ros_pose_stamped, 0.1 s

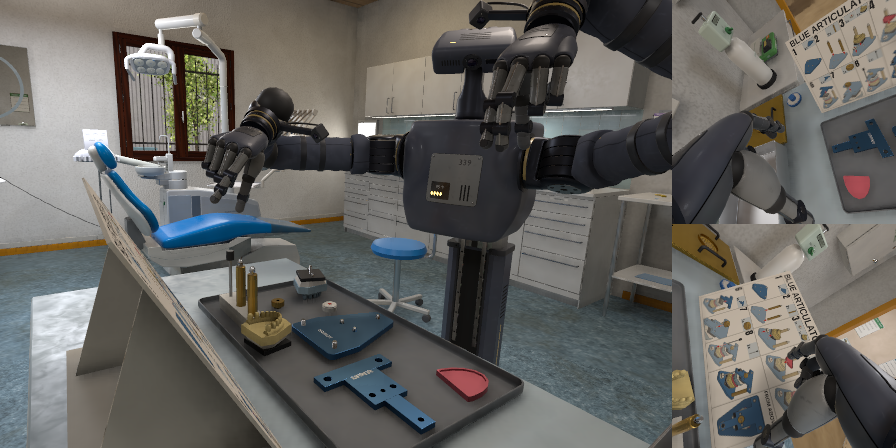R 637 -145 230, 37 -6 -93, 79 54 28, 72, tips 15 -12 123, 15 105 124, 6 44 75, -10 40 66, -21 39 60. L 515 236 338, 0 0 -100, -100 0 0, 96, tips 15 12 123, 23 -106 124, 6 -106 125, -10 -40 66, -22 -39 60. Camera 1031 389 330, -76 -61 -20, -63 77 3
right_pose: {position: {x: 0.6365, y: -0.1453, z: 0.2299}, orientation: {x: 0.473, y: 0.860, z: 0.062, w: 0.180}}
right_gripper: {position: 0.0718}
right_thumb: {thumb_x: 0.0151, thumb_y: -0.0123, thumb_z: 0.1230}
right_index: {index_x: 0.0151, index_y: 0.1054, index_z: 0.1237}
right_middle: {middle_x: 0.0062, middle_y: 0.0436, middle_z: 0.0746}
right_ring: {ring_x: -0.0100, ring_y: 0.0398, ring_z: 0.0663}
right_little: {little_x: -0.0215, little_y: 0.0389, little_z: 0.0595}
left_pose: {position: {x: 0.5147, y: 0.2359, z: 0.3384}, orientation: {x: 0.707, y: -0.707, z: 0.000, w: 0.000}}
left_gripper: {position: 0.0960}
left_thumb: {thumb_x: 0.0151, thumb_y: 0.0123, thumb_z: 0.1230}
left_index: {index_x: 0.0232, index_y: -0.1055, index_z: 0.1243}
left_middle: {middle_x: 0.0059, middle_y: -0.1062, middle_z: 0.1253}
left_ring: {ring_x: -0.0099, ring_y: -0.0402, ring_z: 0.0662}
left_little: {little_x: -0.0216, little_y: -0.0392, little_z: 0.0595}

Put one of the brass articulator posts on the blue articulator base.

right_pose: {position: {x: 0.6211, y: -0.1409, z: 0.2095}, orientation: {x: 0.495, y: 0.863, z: 0.032, w: 0.094}}
right_gripper: {position: 0.0716}
right_thumb: {thumb_x: 0.0149, thumb_y: -0.0120, thumb_z: 0.1231}
right_index: {index_x: 0.0150, index_y: 0.1057, index_z: 0.1242}
right_middle: {middle_x: 0.0063, middle_y: 0.0434, middle_z: 0.0749}
right_ring: {ring_x: -0.0102, ring_y: 0.0400, ring_z: 0.0660}
right_little: {little_x: -0.0211, little_y: 0.0386, little_z: 0.0595}
left_pose: {position: {x: 0.5146, y: 0.2355, z: 0.3390}, orientation: {x: 0.707, y: -0.707, z: 0.000, w: 0.000}}
left_thumb: {thumb_x: 0.0151, thumb_y: 0.0120, thumb_z: 0.1231}
left_index: {index_x: 0.0226, index_y: -0.1057, index_z: 0.1242}
left_middle: {middle_x: 0.0055, middle_y: -0.1062, middle_z: 0.1253}
left_ring: {ring_x: -0.0102, ring_y: -0.0403, ring_z: 0.0670}
left_little: {little_x: -0.0213, little_y: -0.0392, little_z: 0.0594}
